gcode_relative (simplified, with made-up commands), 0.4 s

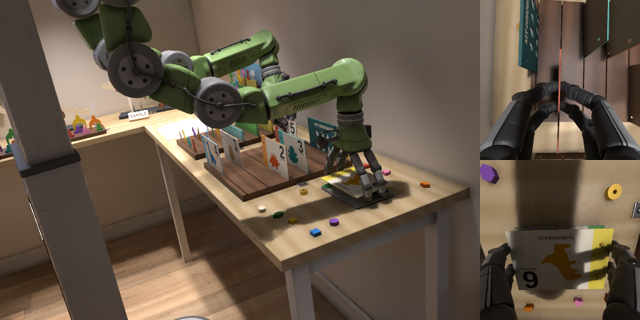R 500 -307 9, -3 0 -100, 15 99 0, 126, tips 19 -80 143, 18 80 143, -18 80 143, -18 -80 142. L 584 68 83, -8 -34 -94, -99 14 3, 0, tips 18 5 146, 18 -7 146, -18 -7 146, -18 5 147. Base. Camera -174 -1024 454, 44 83 -34, 85 -51 -16

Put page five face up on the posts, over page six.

T1 G91 G1 X0.6 Y0.6 Z-4.9
T2 G91 G1 X1.0 Y-0.5 Z34.4
